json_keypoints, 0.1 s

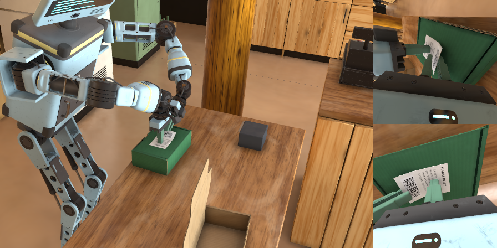R 486 -30 90, 1 0 -100, -8 -100 0, 0. L 490 41 104, -7 -82 -56, 4 56 -83, 14. Base. Camera 1059 -1475 1148, -26 81 -53, 95 32 4
{"right": {"points": [485.1, -30.3, 210.3, 486.5, -20.4, 90.3, 484.9, -40.3, 90.3]}, "left": {"points": [497.5, 139.6, 171.5, 490.4, 50.3, 89.8, 488.9, 31.1, 118.1]}, "base": [0.0, 0.0, 0.000]}

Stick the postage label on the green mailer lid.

{"right": {"points": [485.8, -30.5, 202.9, 486.4, -20.5, 82.9, 484.8, -40.9, 82.9]}, "left": {"points": [500.0, 155.9, 176.3, 492.9, 66.6, 94.7, 491.4, 47.4, 123.0]}, "base": [0.1, 0.0, 0.000]}
